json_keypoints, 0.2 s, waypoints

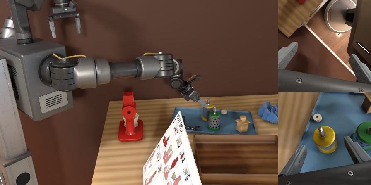R 764 -383 105, 61 -36 -71, -51 -86 0, 80. L 271 51 509, 0 -1 -100, -99 17 0, 110. Base. Camera -409 -1165 769, 62 67 -40, 72 -69 -4
{"right": {"points": [691.2, -339.2, 190.2, 789.3, -340.0, 105.1, 738.3, -425.7, 105.5]}, "left": {"points": [271.0, 51.8, 628.7, 206.7, 61.8, 508.7, 334.9, 40.0, 508.6]}, "base": [0.0, 0.0, 0.000]}

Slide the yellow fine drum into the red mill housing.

{"right": {"points": [707.2, -347.9, 173.4, 805.4, -347.9, 88.3, 754.4, -433.6, 87.9]}, "left": {"points": [271.5, 52.0, 628.6, 207.1, 61.9, 508.7, 335.3, 40.2, 508.6]}}
